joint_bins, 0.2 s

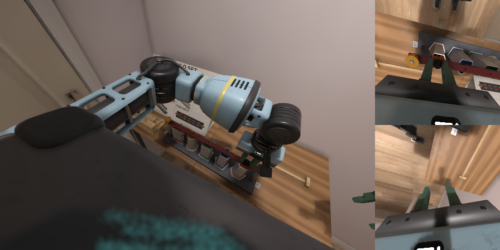R joints 116 72 -93 132 -83 93 -55, 339 -310 211, 0 0 -100, 91 41 0, 38. L joints 103 4 -95 97 87 -85 87, 382 -62 127, 1 0 -100, 10 99 0, 22. Torso joints 485. Base. Head 28 51. Camera 123 36 552, 56 30 -77, 47 -88 0

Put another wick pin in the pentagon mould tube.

128 128 128 128 128 128 128 89 130 129 130 129 130 126 128 64 128 128 128 128 128 128
